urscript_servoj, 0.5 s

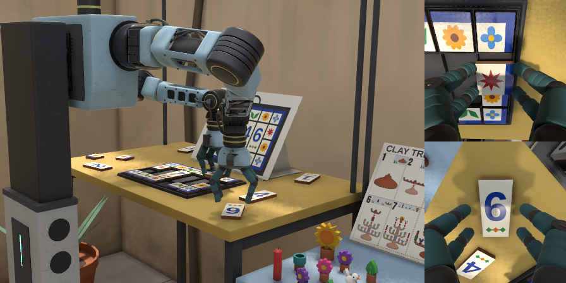R joints 89 92 -127 136 -119 64 102, 273 -320 47, 0 0 -100, -62 78 0, 61, tips 19 -38 131, 19 39 131, -19 38 131, -19 -39 131. L joints 62 -5 -86 70 -118 86 -14, 412 -101 47, 0 0 -100, 1 -100 0, 45, tips 19 30 131, 19 -31 131, -19 -30 131, -19 31 131. Torso joints 791. Base. Camera -663 -1268 442, 66 73 -19, 74 -67 1
servoj([1.5478, 1.6132, -2.2125, 2.3723, -2.0844, 1.1219, 1.7743]) # right
rq_move(116) # right
set_thumb([0.019, -0.038, 0.131]) # right
set_index([0.019, 0.039, 0.131]) # right
set_middle([-0.019, 0.038, 0.131]) # right
set_ring([-0.019, -0.039, 0.131]) # right
servoj([1.0794, -0.0813, -1.5082, 1.2276, -2.0669, 1.4983, -0.2467]) # left
rq_move(153) # left
set_thumb([0.019, 0.030, 0.131]) # left
set_index([0.019, -0.031, 0.131]) # left
set_middle([-0.019, -0.030, 0.131]) # left
set_ring([-0.019, 0.031, 0.131]) # left
set_torso([0.791])
set_base([0.000, 0.000, 0.0000])

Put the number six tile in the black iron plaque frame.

servoj([1.5039, 1.5434, -2.2437, 2.3159, -2.1278, 1.0493, 1.8211]) # right
rq_move(115) # right
set_index([0.019, 0.040, 0.131]) # right
set_middle([-0.019, 0.039, 0.131]) # right
servoj([1.0615, -0.0892, -1.5237, 1.1954, -2.0776, 1.4693, -0.2595]) # left
rq_move(186) # left
set_thumb([0.019, 0.021, 0.129]) # left
set_index([0.019, -0.016, 0.127]) # left
set_middle([-0.019, -0.015, 0.127]) # left
set_ring([-0.019, 0.016, 0.128]) # left
set_base([0.000, 0.000, 0.0001])
